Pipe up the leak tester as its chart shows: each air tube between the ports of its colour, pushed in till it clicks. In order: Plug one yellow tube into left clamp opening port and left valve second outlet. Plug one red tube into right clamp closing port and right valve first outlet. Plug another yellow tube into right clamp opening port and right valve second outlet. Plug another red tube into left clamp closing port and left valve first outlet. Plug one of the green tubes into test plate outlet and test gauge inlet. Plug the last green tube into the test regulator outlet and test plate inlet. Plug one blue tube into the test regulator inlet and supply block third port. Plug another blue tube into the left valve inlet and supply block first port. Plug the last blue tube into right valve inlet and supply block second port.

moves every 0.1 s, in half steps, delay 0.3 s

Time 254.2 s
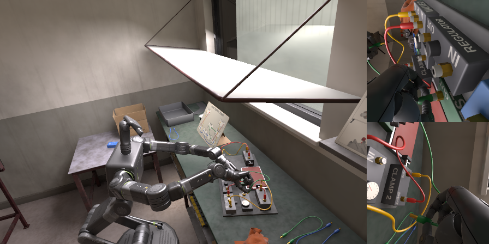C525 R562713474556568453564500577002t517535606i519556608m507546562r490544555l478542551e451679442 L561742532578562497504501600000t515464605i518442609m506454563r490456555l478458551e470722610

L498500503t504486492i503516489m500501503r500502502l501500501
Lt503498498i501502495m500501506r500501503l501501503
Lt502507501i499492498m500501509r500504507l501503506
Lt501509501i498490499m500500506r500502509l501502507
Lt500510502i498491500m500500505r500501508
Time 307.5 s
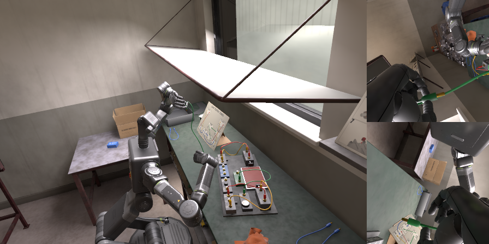C525 R508715558537545581408504539014t517527607i517567608m506543575r490540566l479539560e486710444 L493628573589541480522500598000t517465605i519444607m507455562r490458556l478458551e450658662

R508506533
R506502525t500503500i500497500
R504498517t500505500i501495500
R502496510i501495500
R501498506i501495500
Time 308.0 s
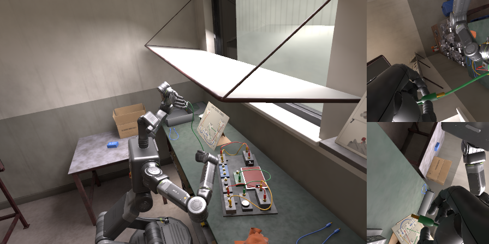C525 R511719568538545581408506539014t517527607i517567608m506543575r490540566l479539560e493713452 L493628573589541480522500598000t517465605i519444607m507455562r490458556l478458551e450658662

Rt500502500i500495500
R499498502i500495500
R499498502t500503500i500495500
Rt500503500i501494500
R499498504t500501499i500499499
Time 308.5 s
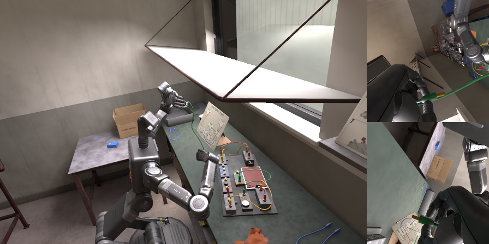C525 R512719570538545581408506539004t517532607i518559608m506543575r490540566l479539560e494713453 L493628573589541480522500598000t517465605i519444607m507455562r490458556l478458551e450658662

Rt501507495i502492494m500500498r500500499l500500499
Rt502515490i503485489m500500497r500500497l500500497
Rt503522486i505479485m500500497l501500497
Ri504479485m500500497r500500497
Rm500500497r500500497l501501498
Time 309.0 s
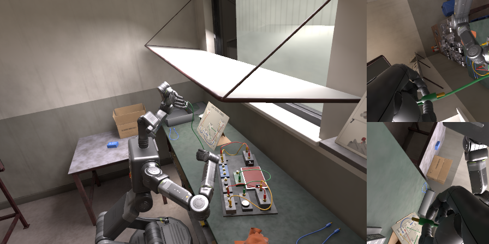C525 R512719571538545581408506539002t518533606i519556608m506543573r490540565l479539559e494713453 L493628573589541480522500598000t517465605i519444607m507455562r490458556l478458551e450658662

Rt503523485m500500497l501501498
R499498502m500500497r500500497l500500498
Rm500500497l500500498
Rm500500497r500501497l500500498
hold
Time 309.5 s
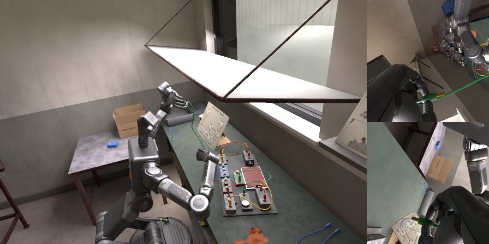C525 R512719571538545581408506539001t518533607i519556608m506543568r490540561l479540555e494713454 L493628573589541480522500598000t517465605i519444607m507455562r490458556l478458551e450658662

Rm500501497r500501498l500501498 B499500495
B496500481
B492500463
R495496497r499501499l500501499 B488499448
B486499438
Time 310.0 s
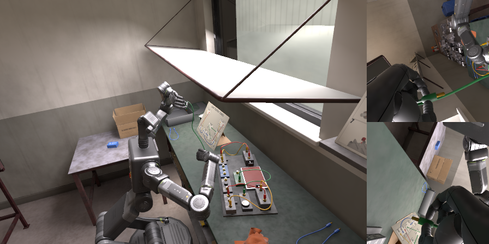C525 R512720570539545581409506540002t518534607i519556608m506544564r490541557l479541552e492713452 L493628573589541479523500597000t517465605i519444607m507455562r490458556l478458551e451658661

B485499433
B486500436
B488500445
L501500506 B491500458
L498498505500500500500 B495500477
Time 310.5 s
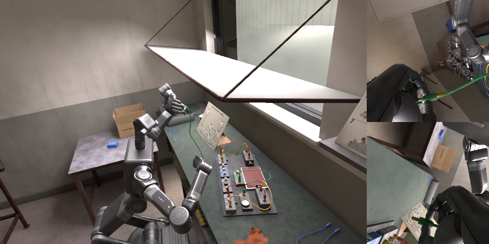C525 R506719544555545571419506558002t518534607i519556608m506545563r490542556l478542551e461713432 L488628551583541461542500591000t517465605i519444607m507455562r490458556l478458551e466658646

hold
hold
hold
hold
hold
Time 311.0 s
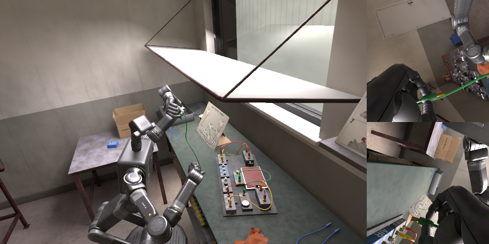C525 R502719533562545565425506566002t518534607i519556608m506545563r490542556l478542551e448713427 L484628542578541453552500586000t517465605i519444607m507455562r490458556l478458551e471658639

hold
hold
hold
hold
hold
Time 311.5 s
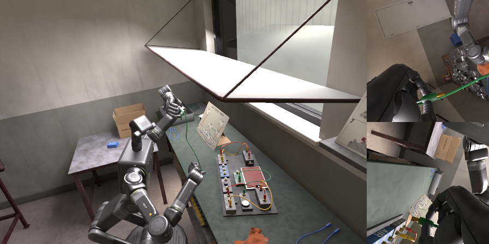C525 R502719533561545565425506566002t518534607i519556608m506545563r490542556l478542551e448713427 L484628542578541453551500586000t517465605i519444607m507455562r490458556l478458551e471658639

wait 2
R504490495497504502500 L508510505
R510480489494508501500 L520522506
R516468483490514504500 L534538509
R516464481486518504500 L545550512
R520458478483524506500 L559568515
R520460478481528507500t503524484i505478484r500501499 L570578518
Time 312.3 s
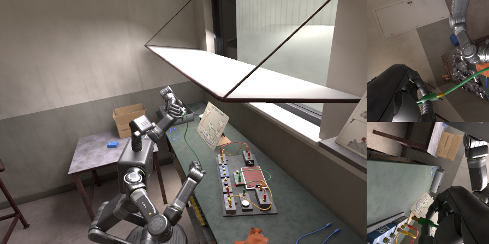C525 R504716531564548560429508570002t518534608i519556608m506545563r490542556l478542551e449710427 L488632542578541453551500586000t517465605i519444607m507455562r490458556l478458551e473662641

R518468487483534506500 L577588518e513572532
R518480491484538505500 L582592518500498500500e511574529
R526492493487540506500 L582592518498492504500e508570524
R539504490488544507500 L583594516498486508500e505566520
R552510489492548505500 L584594514497480511500
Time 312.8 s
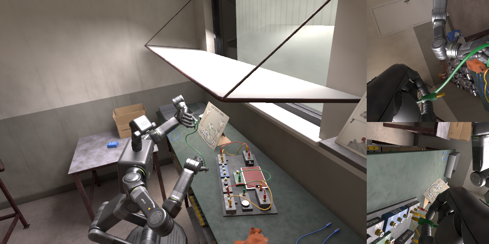C525 R509709526572558538445515582002t518533608i519555609m506544563r490543556l478542551e450702428 L504650546578541453551500586000t517465605i519444607m507455562r490458556l478458551e476675646

R557514486496552505500 L582592515498476513500
R563514484500554504500 L581592513500474514500
R568516481505554504500e525488522 L581590513500472514500
R570524480509554504500 L582592510500472514500
R570532480513554502500 L582590510502472515500
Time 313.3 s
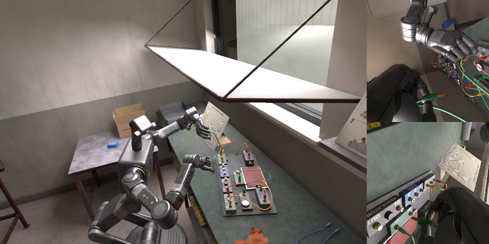C525 R523712521577564500485519597002t518533608i519555609m506544563r490543556l478542551e457695433 L527676550581548466536505593000t517465605i519444607m507455562r490458556l478458551e478692651

R560540484516548499500 L581592506505474516500
R550548485518542498500 L583594505508476516500e519520467
R531548490515532498500 L580596500511480517500e521518461
R517546494512524497500 L576596497511484517500
R508536497510516496500 L562594494508490514500
